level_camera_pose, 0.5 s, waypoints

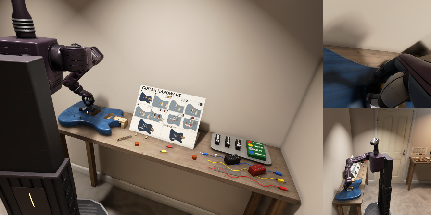R -477 573 1158, 0 100 0, 92 0 39, 16, tips 12 24 104, 20 52 106, 6 53 106, -9 36 47, -18 35 43. Base. Camera 657, 3 44 90, 100 -7 0
R381643540500600500592500539016t500500500i500500500m500500500r500500500l500500500 B500500500

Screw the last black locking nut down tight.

R381643540500600500592500539029t501495500i500509499m500508499r500497504l500499504
